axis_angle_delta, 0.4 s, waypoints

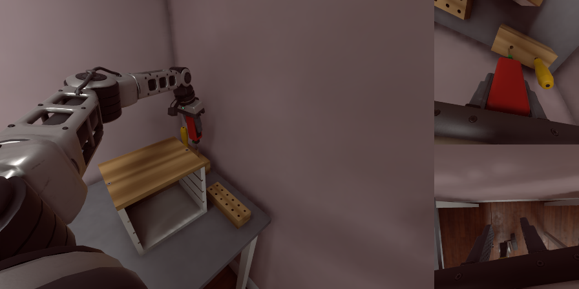R 367 -241 1089, 30 0 -95, 0 -100 0, 45. L 554 529 993, 22 -2 -98, -1 100 -2, 42. Base. Head 39 35. Camera 108 54 1361, 64 51 -57, 63 -78 0

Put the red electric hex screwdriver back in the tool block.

right position: 0.1 0.1 0.0; rotation: -0.74 0.67 -0.05 0.1
left position: 0.0 0.2 -0.5; rotation: 0.96 0.27 0.08 0.9; gripper: 3.2
base: 0.0 0.0 0.0
head: -0.1 0.0
